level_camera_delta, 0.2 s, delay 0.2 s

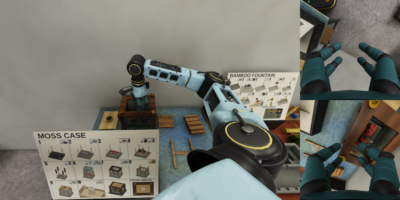R -53 429 411, 0 100 0, -48 0 88, 35, tips 18 -26 131, 19 26 131, -19 26 131, -19 -26 131. L -551 403 -23, 0 100 1, -84 0 -55, 36, tips 19 26 131, 19 -26 131, -19 -26 131, -19 26 131. Base. Head -39 44. Camera 699, 0 70 72, 100 0 0

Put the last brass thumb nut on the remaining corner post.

R502499501500500500501t500500500i500500500m500500500r500500500 L502498501t500500500i500500500m500500500r500500500 B505505509
